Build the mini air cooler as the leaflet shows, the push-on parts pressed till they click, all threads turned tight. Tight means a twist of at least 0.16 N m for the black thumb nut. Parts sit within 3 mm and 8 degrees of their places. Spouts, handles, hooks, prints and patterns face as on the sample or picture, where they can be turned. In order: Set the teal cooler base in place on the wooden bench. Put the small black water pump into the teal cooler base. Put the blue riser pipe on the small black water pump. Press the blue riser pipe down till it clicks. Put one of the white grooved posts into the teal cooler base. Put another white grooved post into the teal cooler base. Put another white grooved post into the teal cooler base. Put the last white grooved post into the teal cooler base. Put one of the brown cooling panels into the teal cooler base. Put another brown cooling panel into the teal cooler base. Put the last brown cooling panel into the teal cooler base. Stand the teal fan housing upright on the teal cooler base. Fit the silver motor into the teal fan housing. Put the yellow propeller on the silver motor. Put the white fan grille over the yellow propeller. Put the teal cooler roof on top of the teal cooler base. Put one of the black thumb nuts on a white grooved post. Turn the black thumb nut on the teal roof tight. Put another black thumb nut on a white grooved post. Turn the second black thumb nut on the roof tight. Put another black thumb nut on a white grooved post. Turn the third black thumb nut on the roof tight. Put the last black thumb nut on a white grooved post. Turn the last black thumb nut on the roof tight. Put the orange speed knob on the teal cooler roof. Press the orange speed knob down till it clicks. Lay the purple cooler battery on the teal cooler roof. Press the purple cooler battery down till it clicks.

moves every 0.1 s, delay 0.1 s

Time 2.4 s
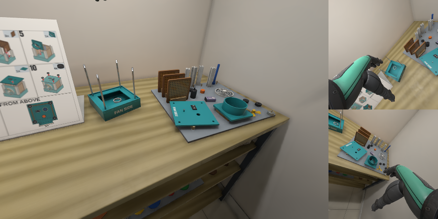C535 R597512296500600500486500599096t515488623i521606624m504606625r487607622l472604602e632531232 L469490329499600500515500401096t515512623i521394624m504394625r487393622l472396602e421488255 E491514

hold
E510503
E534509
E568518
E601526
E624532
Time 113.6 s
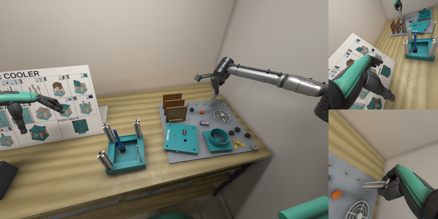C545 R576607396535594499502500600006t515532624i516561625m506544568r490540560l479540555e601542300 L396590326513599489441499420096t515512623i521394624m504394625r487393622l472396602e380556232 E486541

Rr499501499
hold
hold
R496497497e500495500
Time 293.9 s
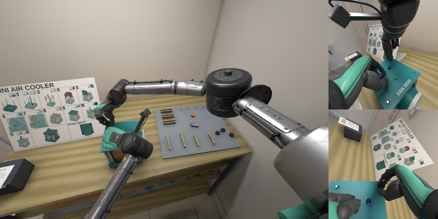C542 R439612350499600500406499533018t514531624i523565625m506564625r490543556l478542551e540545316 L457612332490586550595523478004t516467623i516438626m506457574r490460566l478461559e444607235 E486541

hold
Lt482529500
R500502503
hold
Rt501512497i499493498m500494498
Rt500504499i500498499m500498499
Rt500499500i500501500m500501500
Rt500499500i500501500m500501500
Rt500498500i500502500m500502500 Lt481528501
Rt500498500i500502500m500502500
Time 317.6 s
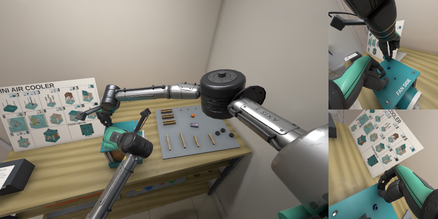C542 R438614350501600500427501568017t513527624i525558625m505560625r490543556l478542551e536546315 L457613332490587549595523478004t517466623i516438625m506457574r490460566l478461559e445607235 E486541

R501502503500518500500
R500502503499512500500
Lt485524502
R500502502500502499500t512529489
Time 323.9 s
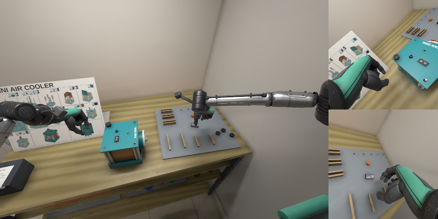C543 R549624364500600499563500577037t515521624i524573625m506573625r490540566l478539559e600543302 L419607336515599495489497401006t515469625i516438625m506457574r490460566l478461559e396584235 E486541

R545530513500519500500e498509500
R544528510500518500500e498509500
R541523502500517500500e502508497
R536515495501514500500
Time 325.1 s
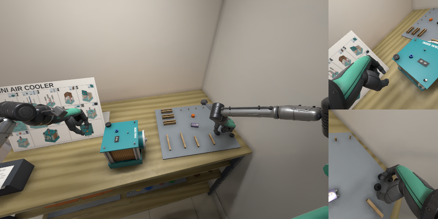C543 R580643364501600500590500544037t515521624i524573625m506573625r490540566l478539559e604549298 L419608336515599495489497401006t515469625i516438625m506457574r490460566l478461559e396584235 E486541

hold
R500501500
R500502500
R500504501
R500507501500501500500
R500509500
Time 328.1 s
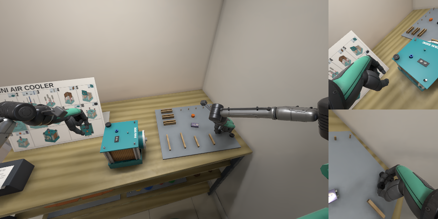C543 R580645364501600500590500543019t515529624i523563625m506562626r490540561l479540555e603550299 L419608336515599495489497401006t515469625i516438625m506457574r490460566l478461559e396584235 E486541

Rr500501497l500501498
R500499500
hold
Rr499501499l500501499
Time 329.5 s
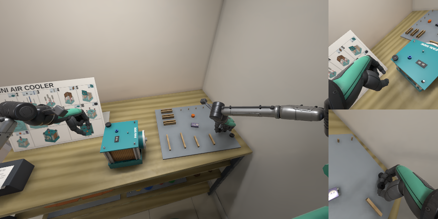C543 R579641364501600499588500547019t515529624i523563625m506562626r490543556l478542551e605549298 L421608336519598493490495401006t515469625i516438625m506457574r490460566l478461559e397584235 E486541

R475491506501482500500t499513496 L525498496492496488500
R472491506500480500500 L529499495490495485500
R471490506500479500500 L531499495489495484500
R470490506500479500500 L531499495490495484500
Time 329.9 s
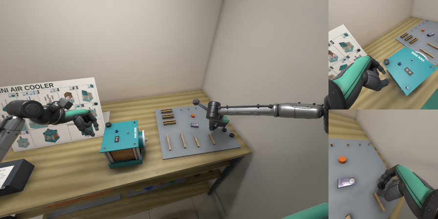C543 R569638366501600500574499567019t514529624i523563625m506563626r490543556l478542551e604547299 L432607334536592484494485401006t515469625i516438625m506457574r490460566l478461559e400587238 E486541

R470490505501479500500m500492497 L528502495491495485500
R471490506501479500500e497494504 L524507495492496487500
R471490506500479500500t501514496 L518512496494497490500
R471490507500479500500 L512515498496498494500
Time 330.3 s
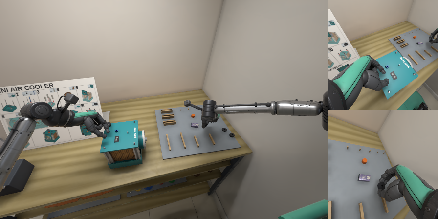C543 R557634369501600501552499586019t514529624i523563625m506563626r490543556l478542551e603546300 L443608332554581476496474403006t515469625i516438625m506457574r490460566l478461559e405590240 E486541

R470490506500479500500m500491496 L506513499498499497500
R470490506500479500500t501515496 L502510500
R470489506500479500500i499494498 L500507500
R471490506501479500500
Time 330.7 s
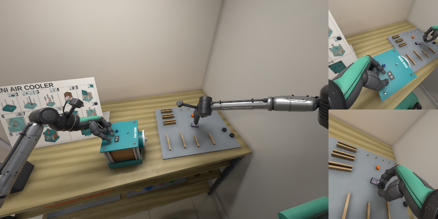C543 R545630371502600500525499597019t514529624i523563625m506563625r490543556l478542551e601544302 L446613331558578475497472404006t515469625i516439625m506457574r490460566l478461559e407592239 E486541

R471490506501479500500e493494506 L500504499
R471490506500479500500t501517495e493493506 Li499498501
R470489506500479500500e491493507
R471490505500479500500m499491496e492495506 Li499497501
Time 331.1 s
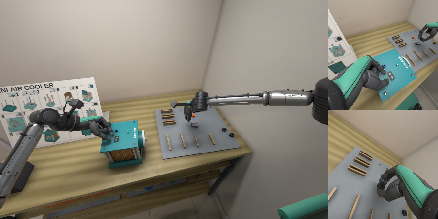C543 R535627373502600501499499600019t514529624i523563625m506562625r490543556l478542551e598542304 L446613332558578476497473404005t515469625i516440625m506457574r490460566l478461559e407592239 E486541

R471490504500479500500i499494498e490495507 L500503498499500500500i498496501
R471491501500480500500e490494507
R471490497500480501500 Li498495501
R471490493500479501500
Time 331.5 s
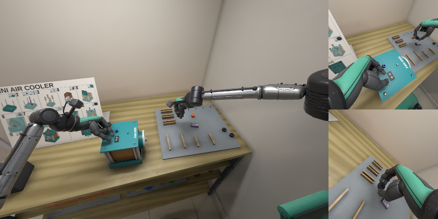C543 R522623375502600502467499594018t514529624i523563625m506562625r490543556l478542551e594540307 L446613332558577476497472404005t515468625i516440625m506457574r490460566l478461559e407592239 E486541

R472490490500479500500 Li498495501
R472489489501479500500 Li498494501
R472490489500479500500
R472490489500479500500
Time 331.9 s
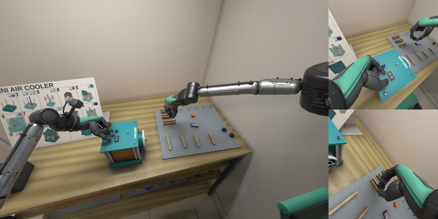C543 R511619371501600503441498581018t514529624i523563625m506562625r490543556l478542551e591537309 L446613332558577476497472404006t515468625i515439625m506456574r490460566l478461559e407592239 E486541

R472490489500479500500e488491506
R472490488500479500500e486493507
R472490489500479500500e485495507 Li498494502
R472491489500479500500 Li498493502
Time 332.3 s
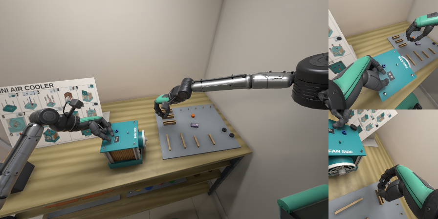C543 R500615366501600503421499561018t514529624i523563625m506562625r490543556l478542551e587534311 L446613332558577476497473404006t515468625i515439625m506456574r490460566l478461559e407592239 E486541

R472490489500479500500
R472491488500479500500 Li498493501
R472490489500479500500
R472491489500478500500 Li498492501
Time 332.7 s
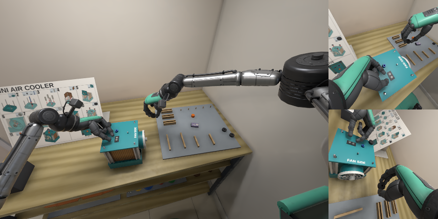C542 R488611362500600503406499535018t514529624i523563625m506562625r490543556l478542551e581535314 L446613332558577476497473404006t515468625i515439626m506456574r490460566l478461559e407592239 E486541

R473491489500478500500
R473491489500479500500
R473491490500480500500e475505506
R473493490500480500500 Li498492501
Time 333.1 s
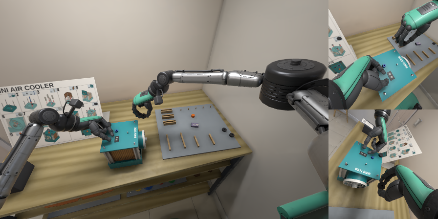C542 R479608358500600503401499510018t514529624i523563625m506562625r490543556l478542551e573539316 L446613332558577476497472404006t515468625i515439625m506456574r490460566l478461559e407592239 E486541

R477499491501483500500 Li498491501
R483504493501487500500
R490508496500493500500
R495508499500496500500
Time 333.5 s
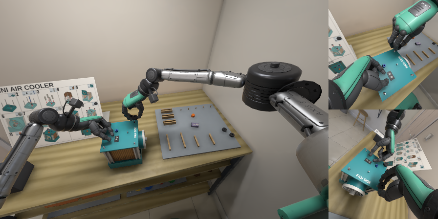C543 R470607354499600503401500486018t514529624i523563625m506562625r490543556l478542551e564542317 L446612331558577476497472404006t515468625i515438625m506456574r490460566l478461559e407592239 E486541

R498506500
hold
Li498491502
hold
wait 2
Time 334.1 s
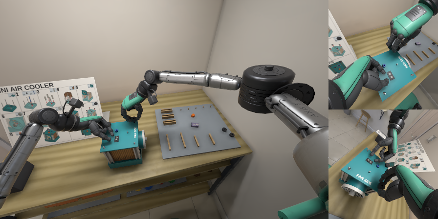C542 R468609354499600503401500483018t514529624i523563625m506562625r490543556l478542551e562544317 L446612331558577476497472404006t515468624i515438625m506456574r490460566l478461559e407592239 E486541

hold
R500501502
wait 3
L500506500
L500509500
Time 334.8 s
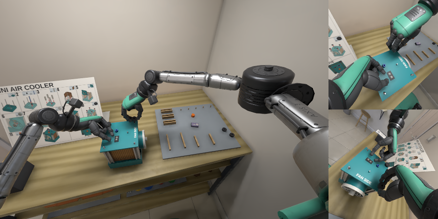C543 R468609354499600503401500483018t514529624i523563625m506562625r490543556l478542551e562544317 L446612331558577476497472404006t515468624i515438625m506456574r490460566l478461559e407592239 E486541

L500511500i497490502
L500513499
L500513498i497487503
L500513497
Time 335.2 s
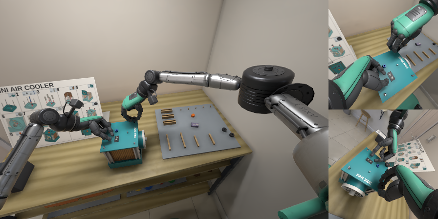C542 R468609354499600504401500483018t514529624i523563625m506562625r490543556l478542551e562544317 L446613332559578477497474404004t515468624i516441624m506456574r490460566l478461559e407592239 E486541

Li496484503
Li496483503
Li496482503
Li495481503
L500515496i495480503
R498501501 L500516496i495479503
R498502501 L500517496i495478503
R498504502500500499500 Li494477503
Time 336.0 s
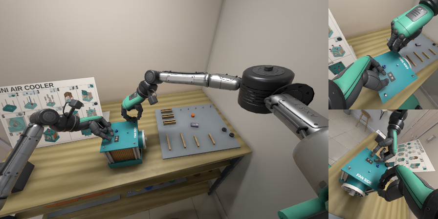C542 R468609354499600504401500483018t514529624i523563625m506562625r490543556l478542551e561544318 L445613333559578477497474403004t515468625i516443624m506456574r490460566l478461559e407593239 E486541

R498506502 Li494476503
R498507502 Li494475503
R498507502 Li494474502
R499501502 Li493473502
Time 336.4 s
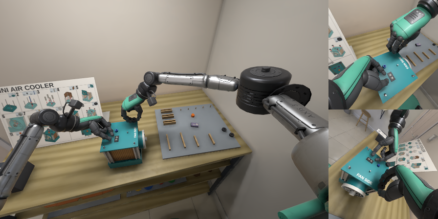C542 R468611354500600504401501483018t514529624i523563625m506562625r490543556l478542551e560544318 L445613333559578478497475403004t515468625i516442625m506456574r490460566l478461559e407593239 E486541

Li493472502
Li493472503
Li493471503
Li493470503
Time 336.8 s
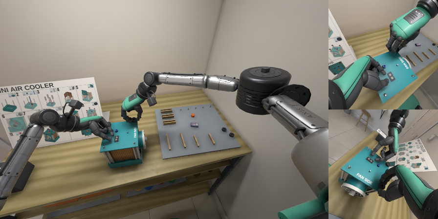C542 R468611354500600504401501483018t514529624i523563625m506562625r490543556l478542551e560545318 L445613333559577478497475403004t515468625i516442624m506456574r490460566l478461559e407593239 E486541

Li493469502
hold
R499500502 Li493468501
R499499502 Li492468501
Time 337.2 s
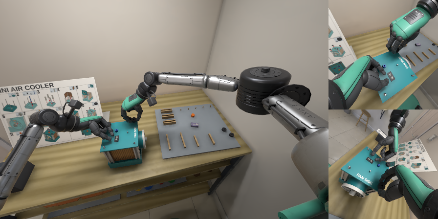C542 R468611354500600504401501483018t514529624i523563625m506562625r490543556l478542551e560545318 L445613333559577478497475403005t515468625i516441625m506456574r490460566l478461559e407593239 E486541

R499498502 Li492467501
R498498503
hold
hold
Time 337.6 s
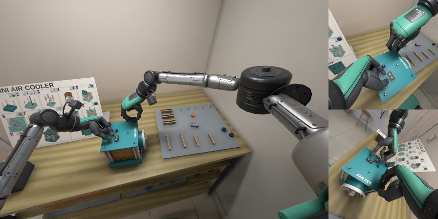C542 R468609354500600504401501483018t514529624i523563625m506562625r490543556l478542551e560544318 L445613333559578478497475403005t515468624i516440624m506456574r490460566l478461559e407593239 E486541

R499501502
hold
Li492467501
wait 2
R498502504
R498503504
hold
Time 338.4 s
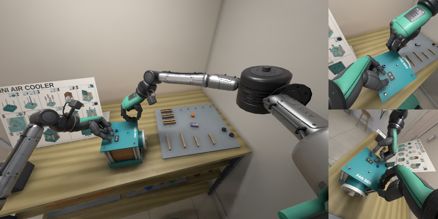C542 R468609355500600504401501483018t514529624i523563625m506562625r490543556l478542551e560544318 L445613333559578478496475403005t515468624i516440624m506456574r490460566l478461559e407593239 E486541

Rt502518495i499494499m500490496
hold
hold
hold
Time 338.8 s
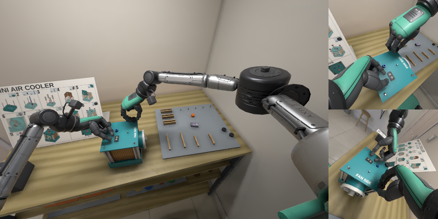C542 R467610355500600504401501483018t515530624i523564625m506562625r490543556l478542551e560544318 L445613333559578478496475403005t515468624i516440624m506456574r490460566l478461559e407593239 E486541

R498502503499499500500
R498502504498499500500
R498503504
R499504504498500499500 Li492468502
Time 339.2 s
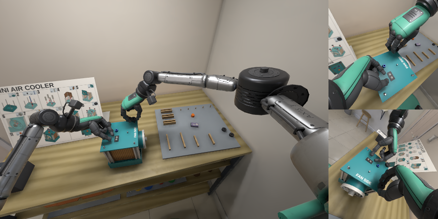C542 R467610355500600503402500482018t515530624i523564625m506562625r490543556l478542551e559545318 L445613333559578478496475403005t515468624i516440624m506456574r490460566l478461559e407593239 E486541

R499506503498500499500
R499506503
R498507503 Li492467500
R498500503
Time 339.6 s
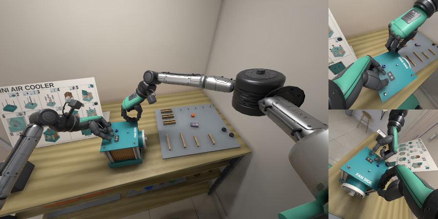C542 R467611355501600501402501482018t515530624i523564625m506562625r490543556l478542551e558546318 L445613333559578478497475403005t515468624i516441625m506456574r490460566l478461559e407593240 E486541

Li492466500
hold
R498498502 Li492465501
hold
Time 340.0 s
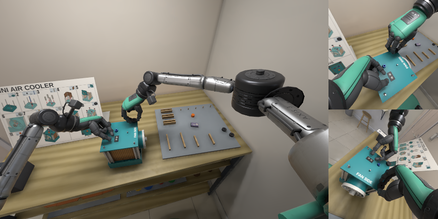C542 R468612355501600501402501482018t515529625i523564625m506562625r490543556l478542551e558546318 L445613332559577477496475403005t515468624i516441624m506456574r490460566l478461559e407593239 E486541

Rt499517494i499493497m500491496
hold
R499503503499500500500
R499505502
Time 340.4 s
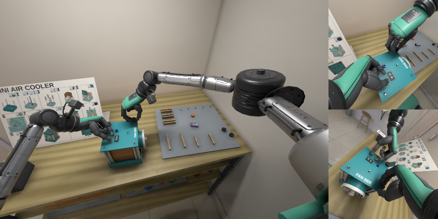C542 R467611355500600501402501482018t514529624i523563625m506562625r490543556l478542551e558546318 L445613333559578478497475403005t515468624i516440624m506456574r490460566l478461559e407593239 E486541

R499506502499500501500
R499507502
R499506503
R499505503
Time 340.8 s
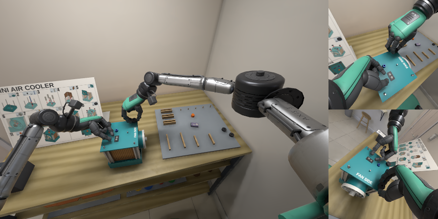C542 R467612355499600500402499482018t514529624i523563624m506562625r490543556l478542551e558547318 L445613333559578478496475403005t515468624i516440624m506456574r490460566l478461559e407593239 E486541

R498501503
hold
Li492467501
R499502502
Rt502518495i499494499
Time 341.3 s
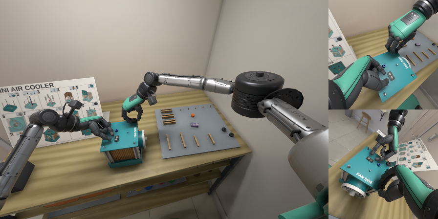C542 R467612355499600500402499482018t514529624i523563624m506562625r490543556l478542551e558547318 L445613333559578478496475403005t515468624i516440624m506456574r490460566l478461559e407593239 E486541

hold
Rt501513497i500496499m500494498
R498502503t500504499i500499499m500498499
Rt500499500i500501500m500501500
Rt500499500i500501500m500501500
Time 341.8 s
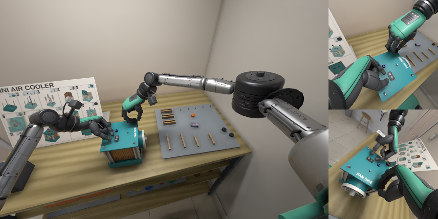C542 R467612355499600500402499482019t514529624i524563625m506563625r490543556l478542551e558547318 L445613333559578478496475403005t515468624i516440624m506456574r490460566l478461559e407593239 E486541

Rt500499500i500502500m500502500 Li492467501
Rt500498500i500503500m500503500
Rt500496500i500504500m500504500
Ri500502500
Ri500501500m500504500r500499502l500499501 Li492468501
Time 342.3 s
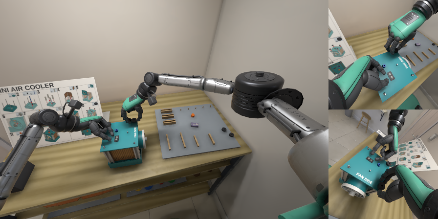C542 R467612355499600500402499482025t514526624i524566625m506566625r490543556l478542551e558547318 L445613333559578478496475403005t515468624i516440624m506456574r490460566l478461559e407593239 E486541

Ri500501500r500498506l501498505
Rt501500500i500502500r500499504l501499504
Rr500497504l501498504
Rr500498504l501498503
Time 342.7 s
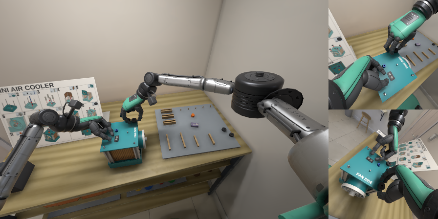C542 R467612355499600500402499482031t514523624i524568625m506570625r490541560l478540554e558547318 L445613333559578478496475403005t515468624i516440624m506456574r490460566l478461559e407593239 E486541

Ri500501501
Rl500500502
Rr500501502
R497501502
R495500502l500501501
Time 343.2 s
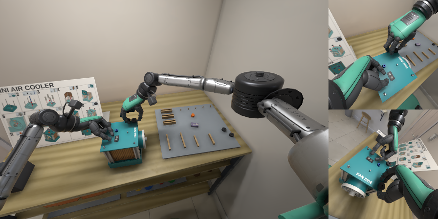C542 R467612355499600500402499482032t515523624i524570626m506570625r490540565l479538558e558547318 L445613333559578478496475403005t515468624i516440624m506456574r490460566l478461559e407593239 E486541

R491499496 Li493469502
R488500487
R482501486t501502500
R476502494 L500517498
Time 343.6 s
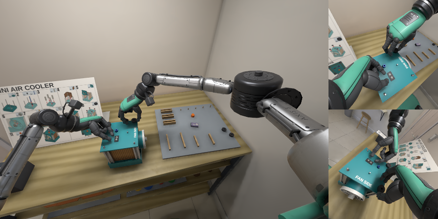C542 R465612353499600500402499482037t513518625i524570626m506570625r490540566l478539559e557547318 L445613333559578478497475403005t515468624i516440624m506456574r490460566l478461559e407593239 E486541

R476502509t501509499
R483502522t497511498 Li493468501
R498502528t493509498
R514503524t492502499
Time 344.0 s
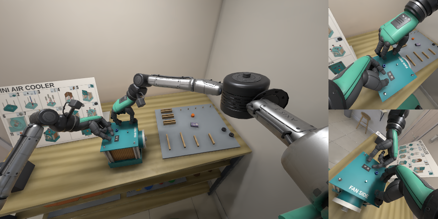C542 R457612353499600500402499482029t521526624i524570626m506570625r490540566l478539559e550548318 L446613333559578478497475403006t515468624i516439625m506456574r490460566l478461559e407593240 E486541

R522503510t496499500e517497502 Li492468501
R522502495t498497501
R511501483500500500500t500495501
R498501477t504495502
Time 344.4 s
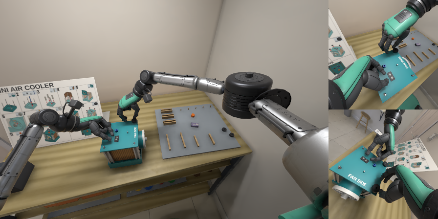C542 R464612357499600501402499482027t510529623i524570626m506570625r490540566l478539559e554548317 L446613332559577477496474403005t515468624i516441624m506456574r490460566l478461559e407593239 E486541

R484501481t507498501
R474502492t509504501
R474503508t506510500
R482503522t500513499
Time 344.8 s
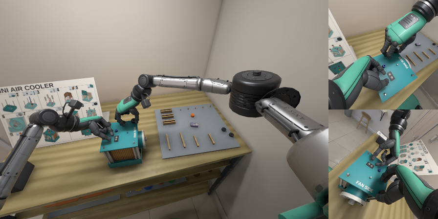C542 R461612351500600500402500482042t518513625i524570626m506570625r490540566l478539559e555547318 L445613333559578478497475403005t515468624i516440624m506456574r490460566l478461559e406593240 E486541

R498503527t494511498
R513502525
R522503511t493499500e517498502
R523503496t496494501
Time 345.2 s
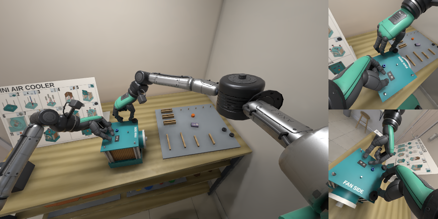C542 R459612358499600500402499482023t517532623i524570626m506570625r490540566l478539559e549549317 L446613333559577478496475403005t515468624i516440625m506456574r490460566l478461559e407593239 E486541

R512503483t498491502
R499503477t503490502
R484502481t508495501 Li492466501
R474503491t510502501
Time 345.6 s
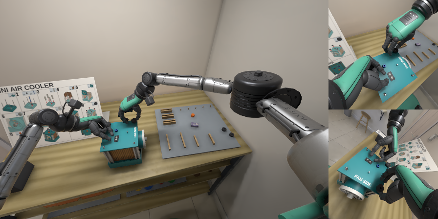C542 R465612353499600501402499482036t506519624i524570626m506570625r490540566l478539559e557547318 L445613332559578477497474403005t515468624i516440624m506456574r490460566l478461559e406593239 E486541

R474503507t508509500
R481503521t502514499
R497503528t495513499
R512503526t490507499e500499499
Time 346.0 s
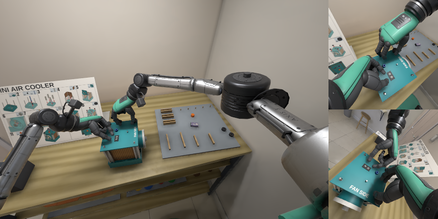C542 R458612352500600500402500482038t525518625i524570626m506570625r490540566l478539559e550548318 L445613333559578478497475403006t515468624i515439625m506456574r490460566l478461559e407593240 E486541

R522504512t491500500
R524503497t494493501
R517503489t497490502
Rt503488502
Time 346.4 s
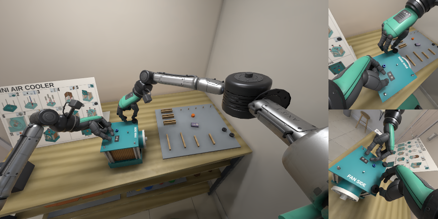C542 R464612357499600501402499482021t510534622i524570626m506570625r490540566l478539559e554548317 L446613332559577477496475403005t515468624i516440624m506456574r490460566l478461559e407593239 E486541

R500503497t507491502
Rt507495501
Rt505497501
R498501501t502502500 Li492466501
